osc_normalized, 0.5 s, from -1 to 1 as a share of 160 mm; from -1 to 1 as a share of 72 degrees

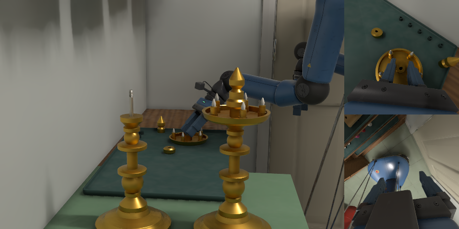R 272 -215 843, 0 0 -100, 0 -100 0, 94. L 536 213 823, 43 56 -71, 80 -60 1, 33. Base. Camera -180 1589 1230, 48 -85 -22, -87 -49 0

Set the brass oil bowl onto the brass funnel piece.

[0.000, 0.000, 0.000, 0.000, 0.000, 0.000, -1.00, 0.002, 0.002, -0.052, 0.000, 0.000, 0.000, 0.30, 0.000, 0.000, 0.000]
